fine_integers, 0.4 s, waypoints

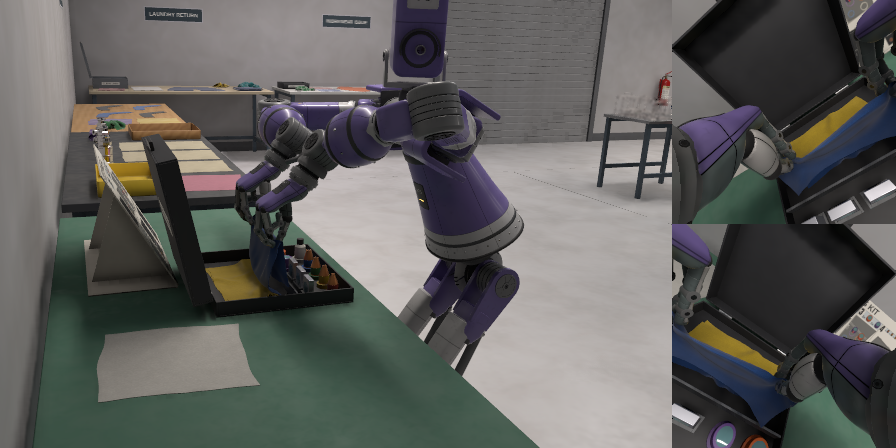R 488 1 132, 0 0 -100, 100 1 0, 0, tips 15 41 123, 23 53 125, 6 52 124, -10 43 56. L 486 176 131, -1 0 -100, -100 0 1, 0, tips 14 -37 124, 25 -48 125, 6 -52 124, -10 -43 56. Base. Camera 840 1502 556, -34 -90 -27, -94 34 3
48832,57,13203,-22131,-22287,24,0,1535,4058,12322,2337,5257,12501,556,5206,12441,-989,4265,5589,48595,17647,13085,22186,-22165,-49,0,1435,-3732,12387,2473,-4807,12504,561,-5241,12361,-1024,-4340,5601,0,0,0

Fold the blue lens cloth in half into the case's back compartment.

50134,84,11059,-22149,-22374,-15,0,1665,5174,11918,2249,4759,12277,582,4785,12211,-987,4226,5587,50026,17655,10932,22364,-22154,30,0,1606,-4955,11963,2127,-3970,12190,582,-5065,12213,-1022,-4343,5594,-1,15,0
